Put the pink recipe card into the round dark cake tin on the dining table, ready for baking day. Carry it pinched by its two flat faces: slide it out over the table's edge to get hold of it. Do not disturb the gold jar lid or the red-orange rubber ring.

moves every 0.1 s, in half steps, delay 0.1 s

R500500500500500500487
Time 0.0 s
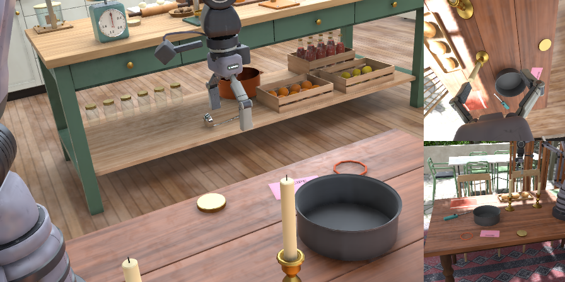C525 R497569424500600500457500590092

R508502514
R520504535502500499466
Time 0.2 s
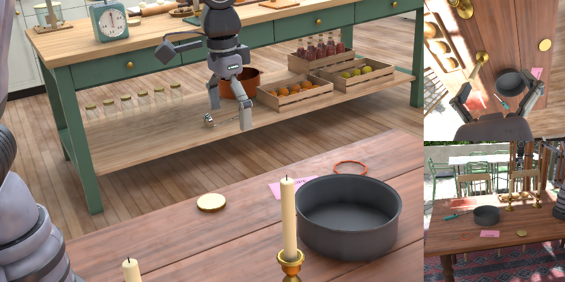C525 R497569424500600500457500591091

R532510558502498496500
R542518576502496496460
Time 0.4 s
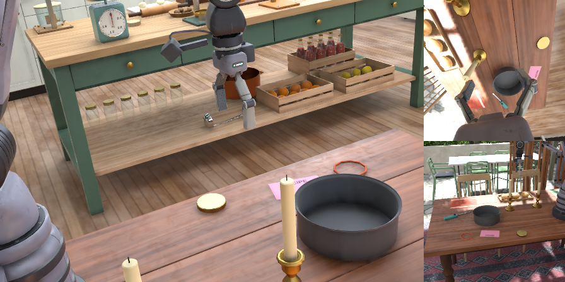C525 R500570429500600501457500590077

R546528585504494495466
R547534587504494492460
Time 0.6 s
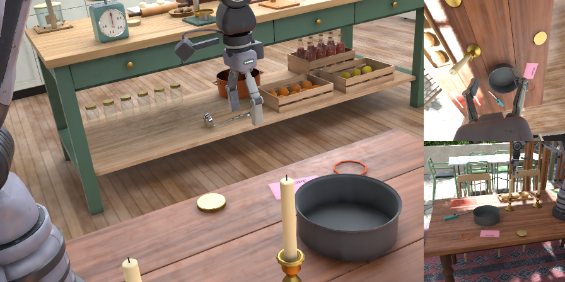C525 R505572438502600501456500590059

R546542585504494492467
R544546582504496492462
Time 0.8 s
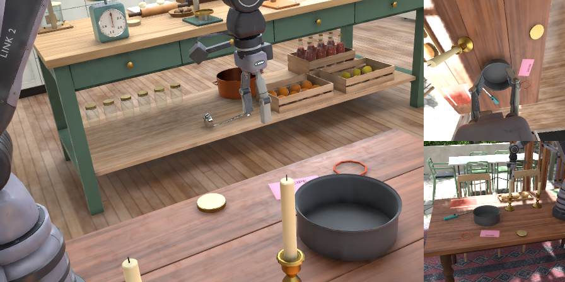C525 R510576448505600503454500589040

R544550582504496492500
R544554579504494492473
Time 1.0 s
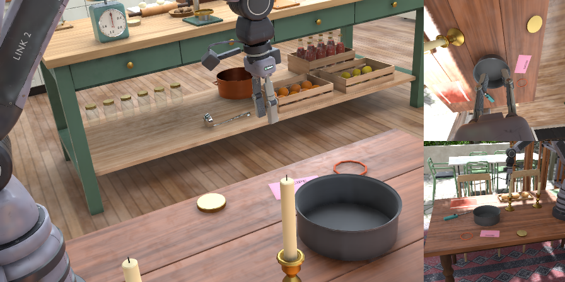C525 R514581457507600504452500588022

R543558578504494492500
R542562576505494494500
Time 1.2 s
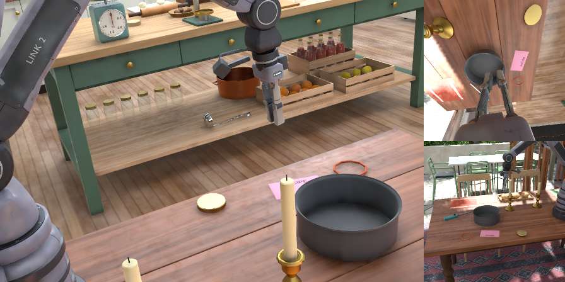C525 R519588466510599506450500587004

R539566573505496494500
R538570571504496492500
